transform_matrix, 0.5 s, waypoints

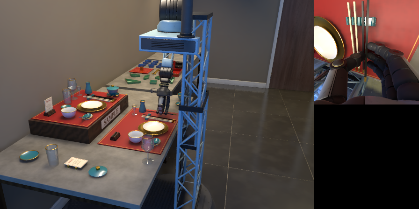R 158 -194 54, 1 34 -94, -1 -94 -34, 2, tips 0 -15 175, 30 10 178, 0 11 178, -30 11 178. Base. Camera -301 1576 826, 25 -90 -37, -96 -27 2
matrix: 1.000 -0.007 0.008 0.158 -0.009 -0.941 0.337 -0.194 0.005 -0.337 -0.941 0.054; gripper: 0.002; thumb: 0.000 -0.015 0.175; index: 0.030 0.010 0.178; middle: 0.000 0.011 0.178; ring: -0.030 0.011 0.178
base: 0.000 0.000 0.000

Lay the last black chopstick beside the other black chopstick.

matrix: 1.000 -0.010 0.005 0.157 -0.011 -0.943 0.332 -0.195 0.002 -0.332 -0.943 0.036; gripper: 0.000; thumb: 0.000 -0.008 0.172; index: 0.030 0.007 0.177; middle: 0.000 0.009 0.177; ring: -0.030 0.009 0.177
